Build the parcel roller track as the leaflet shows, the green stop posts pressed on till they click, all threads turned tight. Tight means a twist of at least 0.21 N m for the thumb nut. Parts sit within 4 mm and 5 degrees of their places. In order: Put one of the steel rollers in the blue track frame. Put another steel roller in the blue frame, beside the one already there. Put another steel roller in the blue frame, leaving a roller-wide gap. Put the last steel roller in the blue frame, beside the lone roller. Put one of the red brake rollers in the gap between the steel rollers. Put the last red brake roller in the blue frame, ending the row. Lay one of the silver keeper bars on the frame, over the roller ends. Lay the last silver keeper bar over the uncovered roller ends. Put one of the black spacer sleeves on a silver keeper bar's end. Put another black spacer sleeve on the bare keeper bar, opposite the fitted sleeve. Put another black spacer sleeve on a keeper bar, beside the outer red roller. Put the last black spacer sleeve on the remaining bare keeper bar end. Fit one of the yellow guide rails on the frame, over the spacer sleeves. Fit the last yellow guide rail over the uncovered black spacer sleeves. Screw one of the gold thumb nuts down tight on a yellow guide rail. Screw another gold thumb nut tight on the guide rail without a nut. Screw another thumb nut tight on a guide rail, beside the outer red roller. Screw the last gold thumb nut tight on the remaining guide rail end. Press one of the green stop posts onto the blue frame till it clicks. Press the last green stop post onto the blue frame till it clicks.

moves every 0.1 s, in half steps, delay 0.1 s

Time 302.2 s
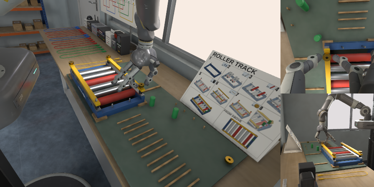C536 R514607415500600500412500453033t500471676i530624657m500527678r470625656e497480336

R500500500500460500500
R498500501
hold
hold
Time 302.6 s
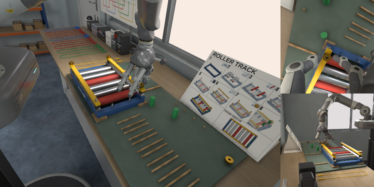C536 R514607415500600500442500418033t500471676i530624657m500527678r470625656e501486332

Rt500504500m500495500
R500500500500502500500
R500500500500504500500t500504500m500495500
R500500500500506500500t500504500m500495500
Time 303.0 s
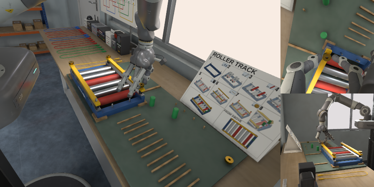C536 R514607415500600500441500419027t500473676i530624657m500524678r470625656e501486332

R500500500500522500500t500501500m500495500
R500500500500542500500t500502499i500500501m500496498r500499501
R500500500500566500500t500507497i500498503m500488495r500495505e479468525
R500500500500586500500t500513496i500493506m500480492r500493506e470454536
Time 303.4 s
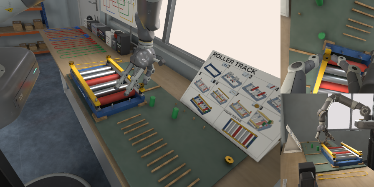C536 R514607415500600500428500431023t500475676i530625656m500521679r470625657e500485332

R498498501500596500500t500514495i500492506m500479491r500493506
R500498500500598500500i500490508m500479491r500492506
R500498500500598500500i500494504r500492506
R500498500500596500500i500496502r500492506
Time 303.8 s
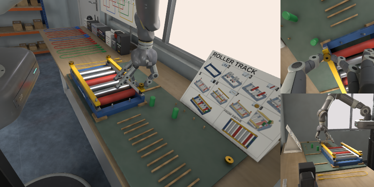C536 R514607415500600500400500495020t500476675i530613667m500520678r470617664e495478338

R500498500500596500500i500499501r500492505e489486512
R502498499500598500500r500492505
R502498499500598500500
R502498499500596500500i500502498r500493504
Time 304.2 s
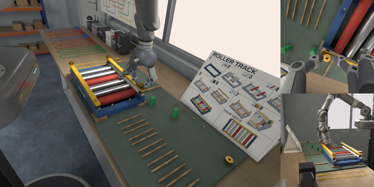C536 R514607415500600500424500564020t500476675i530606672m500520678r470607671e493475342

R502498499500598500500e486486514
R500498497500600500500
R500496497500602500500r500497501
R500498497500602500500e483486520
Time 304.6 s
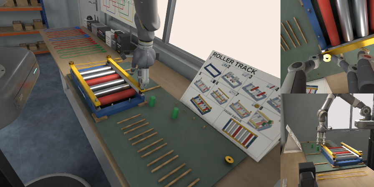C536 R514607415500600500489500599020t500476675i530603674m500520678r470600674e489472346

R500498497500602500500r500497501
R500498497500602500500r500496501
R500498497498602501500
R500496497498602501500e481488521
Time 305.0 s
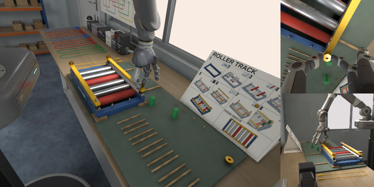C536 R514607415500600500563500577020t500476675i530602674m500520678r470596676e485468351

R499498496500602500500
R499498496500602500500
R497496497500602500500
R497498497500602500500e477488525
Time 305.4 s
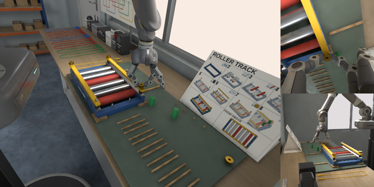C536 R514607415500600500600500509020t500476675i530602674m500520678r470594676e480466356

R497498497500602500500
R497496497500602500500
R499496498500602500500e475492526
R499498498498602501500
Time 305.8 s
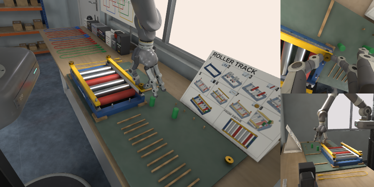C536 R514607415500600500576500436020t500476675i530602674m500520678r470594676e475463362

R499496498498602501500
R499496498499602498500e472494526
R497496500499602498500
R499496498500602500500
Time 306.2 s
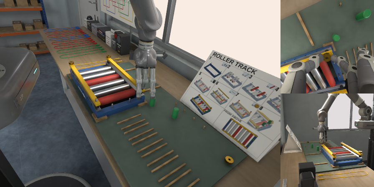C536 R514607415499600500517500402020t500476675i530602674m500520678r470594676e470463368

R499496498500578500500
R499496498499536498500
hold
hold
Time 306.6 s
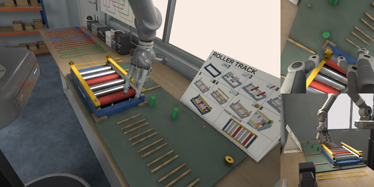C536 R514607415500600500454500411020t500476675i530602674m500520678r470594676e465462373

Rt500510497i500505497m500484494
R500496500500496500500t500503499i500502499m500494498
Rt500499500i500501500m500501500
R500498500500494500500t500498500m500502500
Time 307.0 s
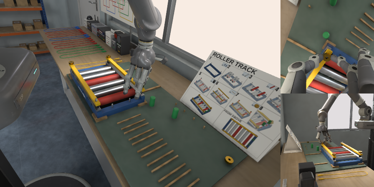C536 R514607415500600499455499411021t500476675i530603673m500520678r470594676e465462373

R500498500500478500500t500497500i500499500m500503500
R499498498500458500500t500497500i500498501m500503500
R499500498500432500500i500502499m500504500r500506498
R499500498501410502500i500511493r500516492e528502468
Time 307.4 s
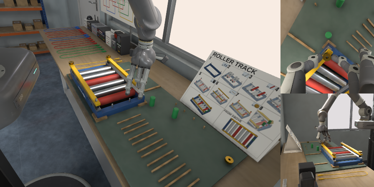C536 R514606415500600499471500404027t500473676i530601674m500524678r470594676e466462372

R500500500501400502500i500514491r500520489
R502500499500398500500t500499500i500511492r500518488
R500500500500398500500i500510492r500514490
R498500501500398500500i500509492r500509492e530506467
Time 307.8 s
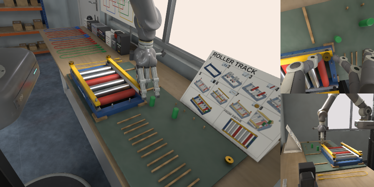C536 R514607415500600500543500410032t500472676i530614666m500527678r470614665e472463366

R500500500500398500500i500508493r500506495
R500500497501398502500
R499500498501400502500i500503498
R500500500500400500500r500504496
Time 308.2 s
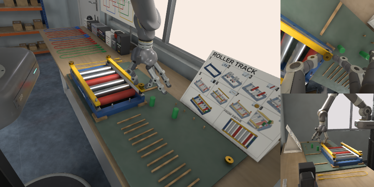C536 R514607415500600500595500468032t500471676i530623658m500527678r470621660e478464359

R500500500500398500500
R500500500498398501500
R499500498498398501500r500504496e526516472
R500500500500398500500r500503497
